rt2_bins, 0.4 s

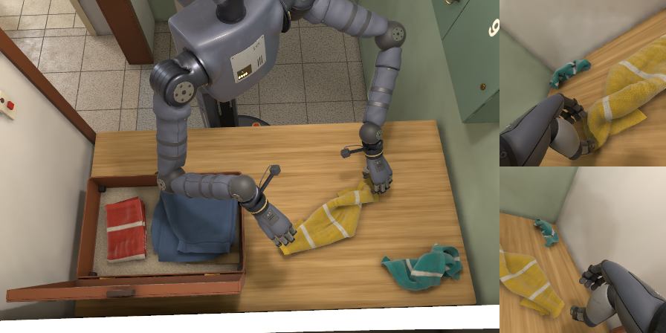R 525 -216 233, 13 11 -99, 99 6 14, 43, tips 15 18 124, 21 76 125, 4 76 125, -12 77 122, -28 79 109. L 591 165 56, 6 -2 -100, -96 26 -7, 43, tips 15 -18 125, 21 -76 125, 4 -76 125, -13 -77 122, -28 -78 109. Base. Camera 661 -430 1402, -28 21 -94, 65 76 -2

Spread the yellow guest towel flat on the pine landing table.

0 128 128 128 128 128 128 139 128 128 128 128 128 128 128 128 128 128 128 128 128 128 128 130 129 107 128 128 128 140 128 128 128 128 128 128 128 128 128 128 128 128 128 128 128 128 128 128
